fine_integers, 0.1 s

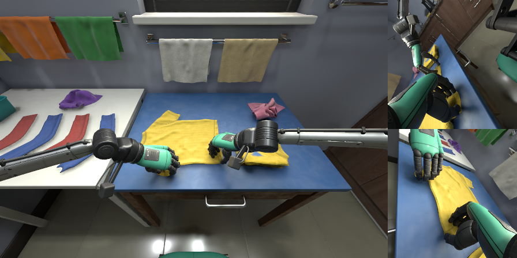R 471 -92 766, 0 1 -100, 71 71 1, 25, tips 15 27 125, 21 66 126, 4 66 125, -13 67 121, -28 69 110. L 417 101 766, 20 -2 -98, -3 100 -2, 29, tips 14 -25 124, 21 -69 125, 4 -69 125, -13 -70 122, -28 -72 109. Base. Head 0 33. Camera 182 0 1216, 70 0 -71, 0 -100 0
47071,-9200,76593,12011,29021,176,2487,1506,2654,12463,2085,6632,12574,408,6649,12526,-1260,6702,12150,-2793,6920,10964,41665,10100,76564,-438,29360,-278,2880,1445,-2499,12403,2078,-6885,12515,419,-6873,12516,-1270,-6986,12172,-2780,-7173,10930,0,0,0,-13,5769

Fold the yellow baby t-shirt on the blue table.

47030,-9261,76356,12032,29046,141,1516,1509,3093,12458,2085,6026,12572,407,6142,12526,-1260,6198,12150,-2791,6344,10964,41322,10357,76227,-436,29389,-273,2869,1476,-2512,12442,2087,-6882,12521,419,-6822,12512,-1273,-7000,12178,-2775,-7168,10933,4,0,-1,-16,5769
